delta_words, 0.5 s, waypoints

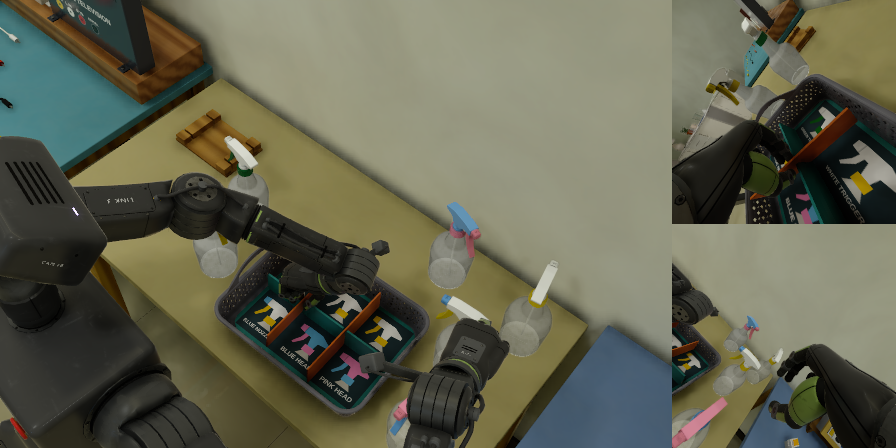R 208 960 482, 21 96 21, 42 -28 86, 36, tips 15 21 124, 24 73 126, 6 73 125, -10 40 66, -21 39 60. L -42 1239 747, -16 98 -12, 74 4 -67, 10, tips 15 -33 124, 23 -56 123, 6 -61 125, -10 -40 66, -22 -39 60. Base. Camera 1313, 2 80 60, 100 -2 0

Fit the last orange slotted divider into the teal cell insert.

R right 3 down 1 away 2 tipaway 0 close 1t500500500i500500500m500500500r500500500l500500500 L up 3 near 1 tipnear 1 open 8t500500500i504484505r500500500l500500500 B500500500
